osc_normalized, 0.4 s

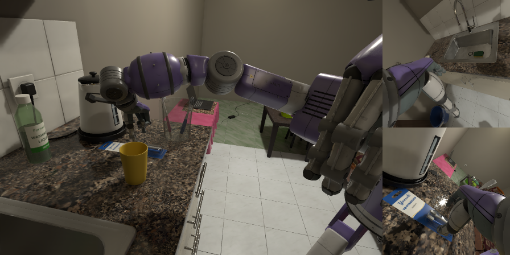R 480 -581 63, -10 10 -99, -71 -71 0, 39, tips 15 10 124, 15 84 126, 6 43 74, -10 40 66. L 464 -12 292, 0 0 -100, -100 0 0, 96, tips 15 12 123, 21 -106 124, 4 -106 125, -13 -107 122. Camera 700 49 396, -51 -75 -42, -84 55 5

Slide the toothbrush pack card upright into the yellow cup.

[-0.002, -0.001, -0.192, 0.000, 0.000, 0.000, 0.32, 0.005, 0.037, 0.000, 0.000, -0.021, 0.001, 0.000, 0.000, 0.000, 0.000, 0.000, 0.000, 0.000, 0.000, 0.000, 0.000, 0.000, 0.000, -1.00, 0.000, 0.000, 0.000, 0.000, 0.000, 0.000, 0.000, 0.000, 0.000, 0.000, 0.000, 0.000]
